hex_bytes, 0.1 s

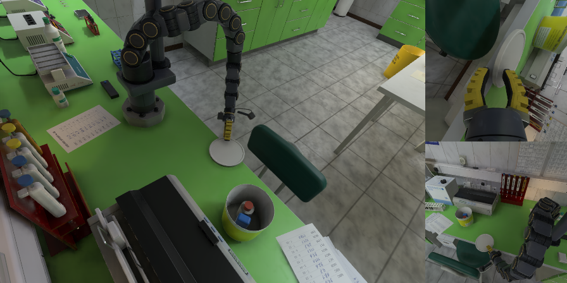R 132 634 564, -5 58 -81, -4 -82 -58, 26. Camera 644, 9 76 64, 99 -12 0

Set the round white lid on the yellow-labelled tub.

800800800800800800FFA
